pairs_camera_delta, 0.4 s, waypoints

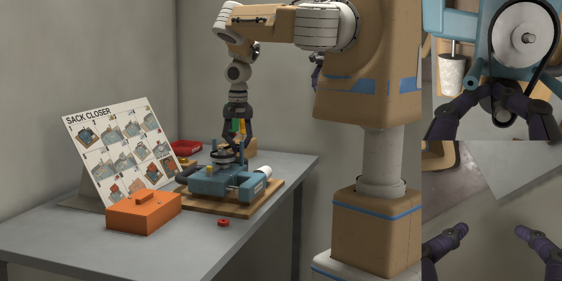R 424 -188 1952, -2 96 28, -56 -24 79, 58, tips 0 -38 146, 0 37 147. L 84 22 1632, 0 97 23, -98 -5 22, 0, tips 0 6 145, 0 -6 146. Base. Camera 512, 0 -97 -23

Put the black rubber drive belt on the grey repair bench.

R: position x=+0 y=+0 z=+0 grip=+1 thumb thumb_x=+0 thumb_y=+0 thumb_z=+0 index index_x=+0 index_y=+1 index_z=+0 | L: position x=+0 y=-46 z=-12 rotation rx=-0.1 ry=+0.0 rz=+0.0 thumb thumb_x=+0 thumb_y=-24 thumb_z=-15 index index_x=+0 index_y=+34 index_z=-24
